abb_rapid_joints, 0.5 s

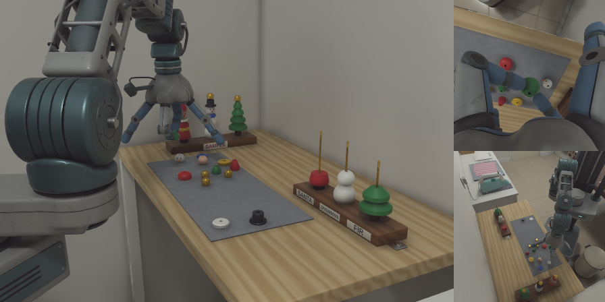R joints 63 -79 35 80 0 64 -3, 574 -16 77, 1 0 -100, 94 34 1, 24, tips 0 -21 127, 113 0 147, 0 21 128, -110 0 149. Torso joints 505. Camera -289 -586 370, 85 43 -30, 44 -90 -2
MoveAbsJ [62.6,-79.3,35.4,80.2,0.2,64.1,-3.1], vmax, fine, tool0;
g_MoveTo 23.6;
Set_thumb [0.0,-21.2,127.2];
Set_index [112.7,0.0,147.1];
Set_middle [0.0,21.4,127.6];
Set_ring [-110.4,0.0,148.8];
Set_torso [504.6];

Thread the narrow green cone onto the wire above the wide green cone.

MoveAbsJ [71.6,-75.4,27.6,82.4,-0.3,69.8,-12.2], vmax, fine, tool0;
g_MoveTo 8.9;
Set_thumb [0.0,-15.1,122.6];
Set_index [101.8,0.0,154.0];
Set_middle [0.0,11.9,120.1];
Set_ring [-102.1,0.0,153.5];
Set_torso [506.8];
